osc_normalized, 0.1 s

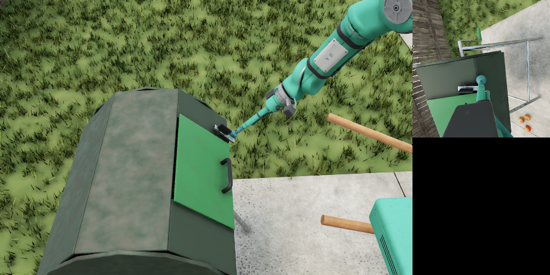R 545 493 336, 0 71 -70, 0 -70 -71, 40. Camera -301 526 1193, 70 4 -71, -1 -100 -6

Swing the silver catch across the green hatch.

[-0.138, 0.019, 0.016, 0.000, 0.000, 0.000, -1.00]
